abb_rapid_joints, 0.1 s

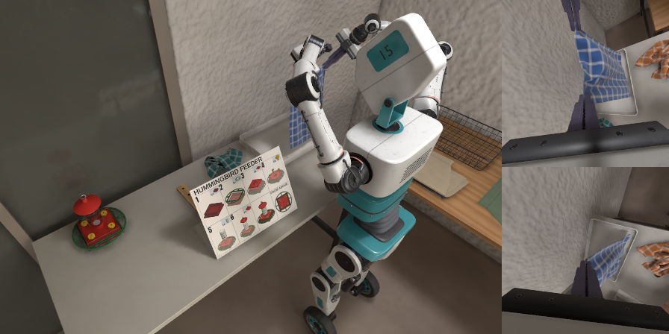R joints 146 53 -117 94 -63 71 -56, 544 -246 432, 52 28 -81, -84 1 -54, 2. L joints 145 8 -118 80 -53 57 -34, 548 -52 433, 51 -30 -80, -84 1 -54, 2. Torso joints 400. Base. Camera -307 923 1120, 55 -46 -69, -64 -77 0
T_ROB_R: MoveAbsJ [145.7,53.2,-117.5,94.0,-63.3,70.8,-56.2], vmax, fine, tool0;
T_ROB_R: g_MoveTo 1.9;
T_ROB_L: MoveAbsJ [145.1,8.4,-118.3,79.9,-52.7,56.6,-33.5], vmax, fine, tool0;
T_ROB_L: g_MoveTo 1.9;
Set_torso [400.1];
Set_base [0.0,0.0,0.0];

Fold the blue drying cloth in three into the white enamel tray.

T_ROB_R: MoveAbsJ [146.1,53.6,-117.4,94.6,-63.4,70.9,-55.9], vmax, fine, tool0;
T_ROB_R: g_MoveTo 0.0;
T_ROB_L: MoveAbsJ [145.6,8.5,-118.2,80.5,-52.8,56.4,-33.2], vmax, fine, tool0;
T_ROB_L: g_MoveTo 0.5;
Set_base [9.5,0.0,0.0];
